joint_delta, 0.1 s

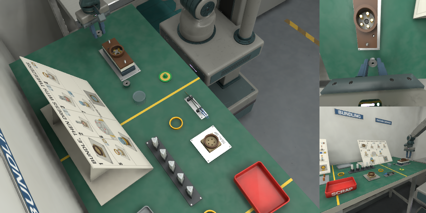R joints 1 9 -16 117 3 55 -113, 447 -107 71, 0 0 -100, 100 7 0, 24. Torso joints 345. Camera 697 758 980, -25 -44 -86, -83 56 -5

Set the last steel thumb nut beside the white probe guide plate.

R488530474520520453723494
